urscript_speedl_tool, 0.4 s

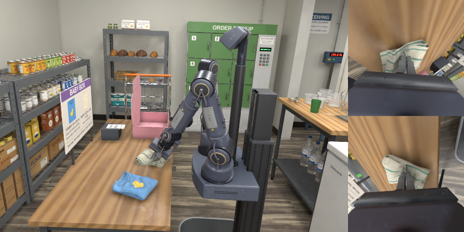R -52 623 1322, -57 82 -7, 82 55 -18, 2. L -85 625 1249, -42 78 46, -82 -55 18, 3. Base. Camera 666, 1 30 95, 100 -4 0

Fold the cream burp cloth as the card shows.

speedl(in_tool([0.001, 0.006, 0.002, 0.03, 0.00, -0.01]), a=5) # right
rq_move(255) # right
speedl(in_tool([0.005, -0.003, 0.002, -0.02, 0.00, 0.01]), a=5) # left
rq_move(255) # left
set_base([0.000, 0.000, 0.000])
